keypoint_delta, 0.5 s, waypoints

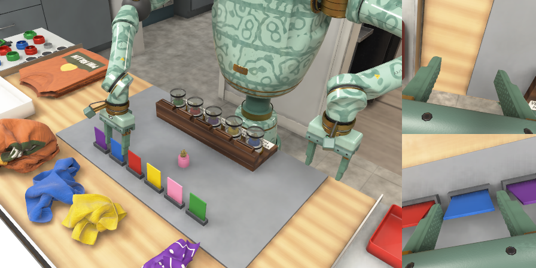R -248 726 880, -11 99 -12, -75 0 67, 69. L 311 607 663, 0 100 0, -75 0 66, 69. Base. Camera 1646, 1 61 79, 100 -2 0

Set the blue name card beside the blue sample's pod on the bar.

R498517498499500500499499500 L500500500 B500500500
